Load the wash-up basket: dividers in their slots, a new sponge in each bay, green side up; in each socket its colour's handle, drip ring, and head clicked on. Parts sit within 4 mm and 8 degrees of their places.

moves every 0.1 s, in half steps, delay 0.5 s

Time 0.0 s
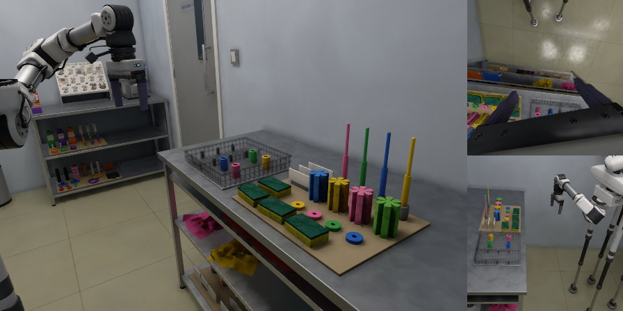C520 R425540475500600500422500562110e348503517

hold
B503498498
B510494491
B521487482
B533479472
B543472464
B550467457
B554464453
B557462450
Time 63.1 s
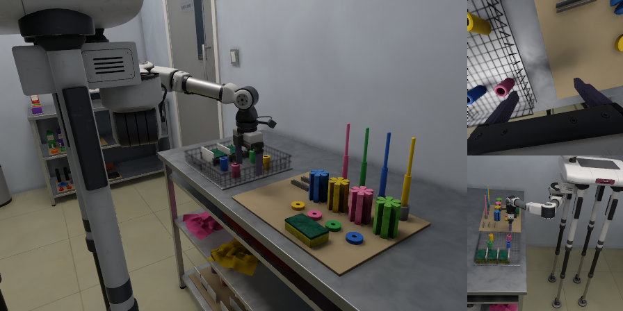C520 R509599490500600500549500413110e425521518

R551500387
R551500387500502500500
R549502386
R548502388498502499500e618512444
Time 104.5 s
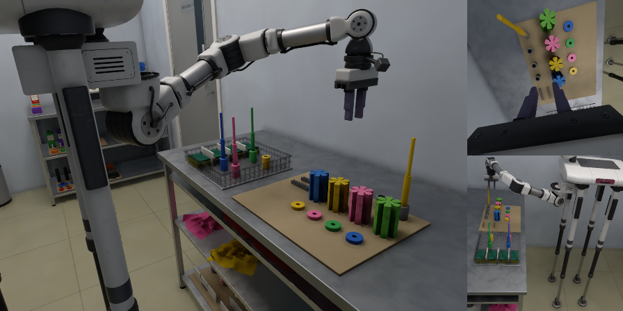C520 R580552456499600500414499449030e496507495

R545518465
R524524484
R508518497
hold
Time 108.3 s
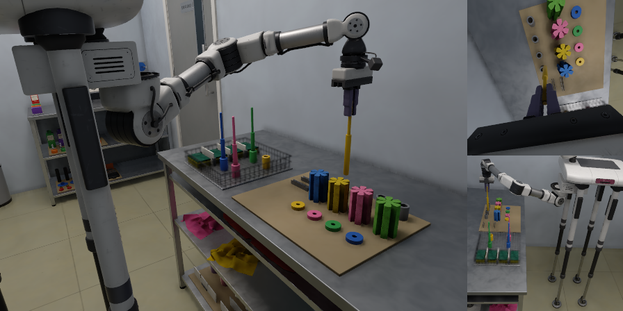C520 R578553473500600500414500449008e494508497

R430502596
R431502595
R431502595
R431502595
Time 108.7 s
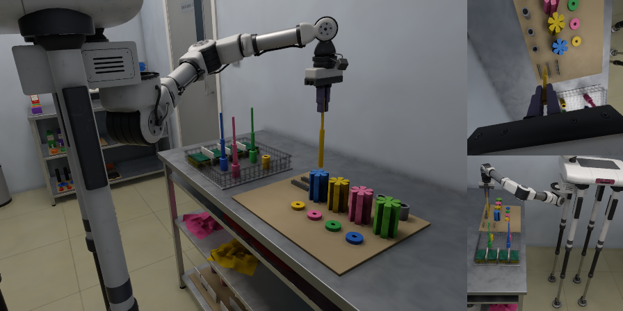C520 R565553490500600500414500449008e478509508

R435502590
R443502578
R458502558
R473502538
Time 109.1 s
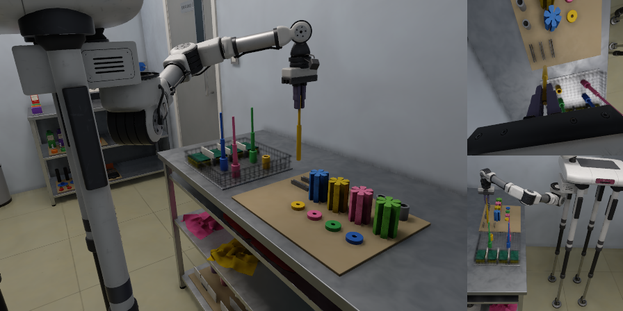C520 R551554509500600500414500449008e463510514

R488500519
R495500507
hold
hold
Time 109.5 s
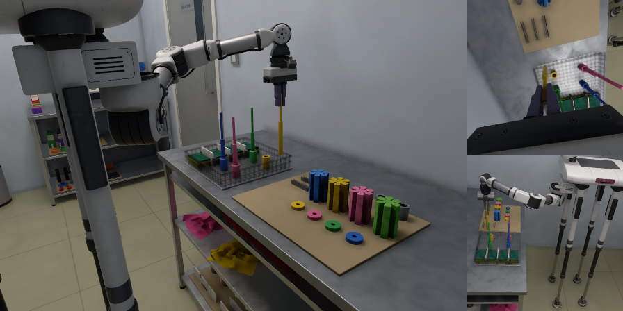C520 R537554528500600500414499449008e451512517

hold
R484502502
R467502506
R455504509
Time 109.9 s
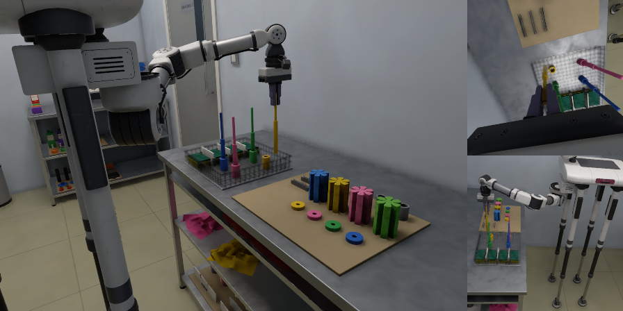C520 R535554532499600500414499449008e448513517

R459506509499500502500
R474514504
R490520502
R497522501
R500520500
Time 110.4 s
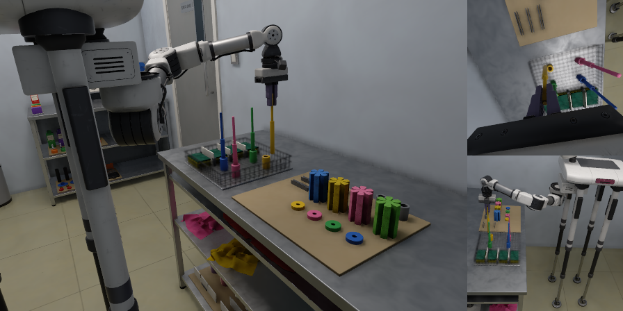C520 R532555532499600500414500449008e444513517

R500514500
hold
hold
hold
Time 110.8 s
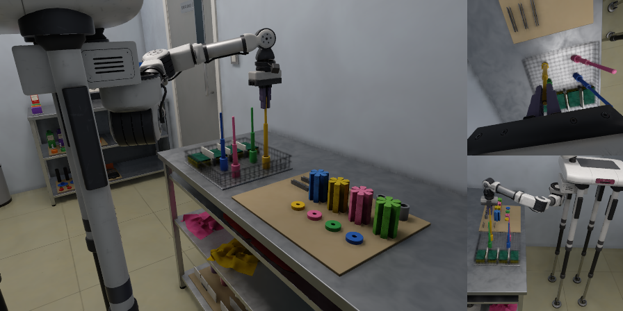C520 R526558533499600500414499449008e439514518

R500512500
R500526500
R500540500
R500542500
